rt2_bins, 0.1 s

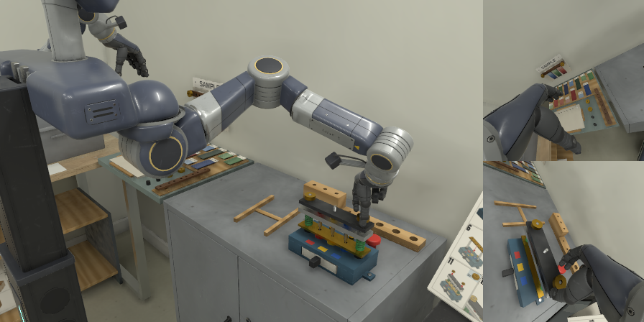R 495 -414 1059, 0 0 -100, 75 66 0, 48, tips 18 13 125, 24 76 126, 6 76 125, -10 40 66, -22 39 59. L 323 329 1303, 0 -1 -100, -97 -26 0, 96, tips 15 12 123, 21 -106 124, 4 -106 125, -13 -107 122, -28 -104 102. Base. Camera -253 -840 1555, 60 69 -40, 75 -67 -2

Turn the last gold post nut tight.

0 127 132 129 128 128 128 173 128 130 127 128 128 128 128 128 128 128 128 128 128 128 128 128 128 128 128 128 128 0 128 128 128 128 128 128 128 128 128 128 128 128 128 128 128 128 128 128
